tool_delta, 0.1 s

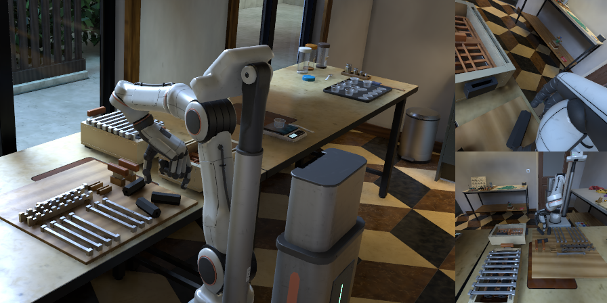R -127 784 1659, -5 100 1, 99 5 -10, 61, tips 21 10 177, 21 123 178, 9 62 106, -14 57 94, -30 56 84. Base. Camera 867, 3 38 93, 100 -8 0

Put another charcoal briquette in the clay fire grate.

R499500509500498500499t500501500i500500500m500500500r500499499l500500500 B500500500
